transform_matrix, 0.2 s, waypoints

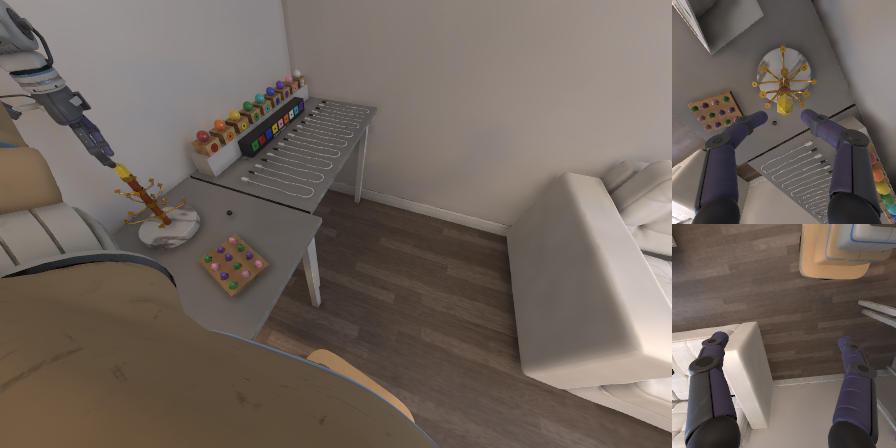R 340 -375 302, 0 0 -100, 0 100 0, 126, tips 0 -74 146, 0 74 147. L 194 750 278, 0 1 -100, 37 93 1, 38, tips 0 28 146, 0 -27 146. Base. Head 32 50. Camera 87 42 585, 54 34 -77, 53 -85 0
right matrix: -1.000 0.000 -0.002 0.340 0.000 1.000 0.000 -0.375 0.002 0.000 -1.000 0.302; gripper: 0.126; thumb: 0.000 -0.074 0.146; index: 0.000 0.074 0.147
left matrix: -0.927 0.374 0.000 0.194 0.374 0.927 0.006 0.750 0.002 0.005 -1.000 0.278; gripper: 0.038; thumb: 0.000 0.028 0.146; index: 0.000 -0.027 0.146
base: 0.000 0.000 0.000
head: 0.559 0.873

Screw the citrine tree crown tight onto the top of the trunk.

right matrix: -1.000 0.000 -0.001 0.339 0.000 1.000 0.001 -0.374 0.001 0.001 -1.000 0.302
left matrix: -0.927 0.375 0.001 0.194 0.375 0.927 0.005 0.750 0.001 0.005 -1.000 0.275; gripper: 0.039
base: 0.000 0.000 -0.001
head: 0.557 0.873
